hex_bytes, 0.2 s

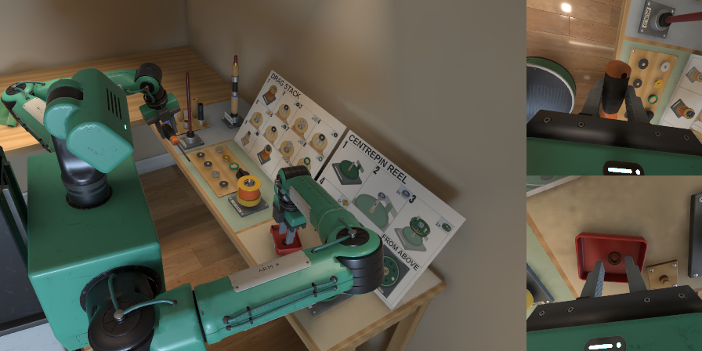R 124 913 855, 0 100 1, 43 1 -90, 32. L -257 790 1171, 17 97 17, 83 -23 50, 33. Base. Camera 949, 4 63 77, 100 -6 0

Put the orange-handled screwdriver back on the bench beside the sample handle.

7F2832630800800800B64800800800800800800C8F800800800
